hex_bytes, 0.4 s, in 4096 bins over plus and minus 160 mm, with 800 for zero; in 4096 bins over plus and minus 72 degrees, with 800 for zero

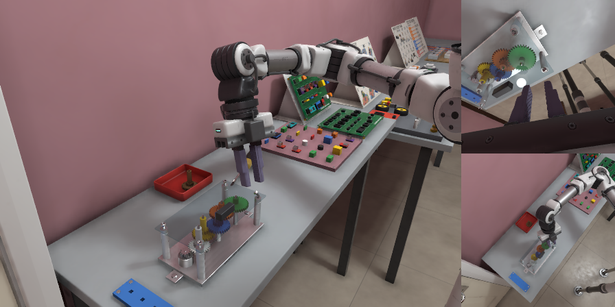R 44 349 595, 17 95 -27, 83 1 56, 22. Base. Camera 1275, 0 44 90, 100 -1 0

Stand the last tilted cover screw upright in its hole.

87C89389F7F97C67E2CD3800800800
